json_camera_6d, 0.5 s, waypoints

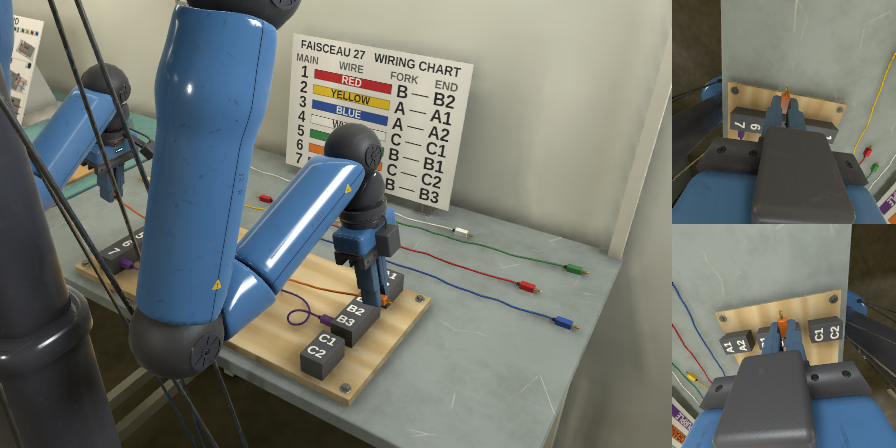R 57 102 904, 16 88 45, -54 46 -70, 11. L -427 -61 1171, -19 76 62, 53 -46 72, 11. Base. Camera 1534, 0 -85 -53
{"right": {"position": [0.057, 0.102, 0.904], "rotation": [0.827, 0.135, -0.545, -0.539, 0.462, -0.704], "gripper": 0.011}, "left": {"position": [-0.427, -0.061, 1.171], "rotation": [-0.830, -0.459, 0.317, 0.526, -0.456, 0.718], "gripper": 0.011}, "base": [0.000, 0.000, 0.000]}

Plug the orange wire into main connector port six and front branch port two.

{"right": {"position": [0.022, 0.135, 0.868], "rotation": [0.834, 0.127, -0.537, -0.538, 0.404, -0.739], "gripper": 0.000}, "left": {"position": [-0.430, -0.019, 1.118], "rotation": [-0.822, -0.455, 0.343, 0.537, -0.418, 0.733], "gripper": 0.000}, "base": [0.000, 0.000, 0.000]}
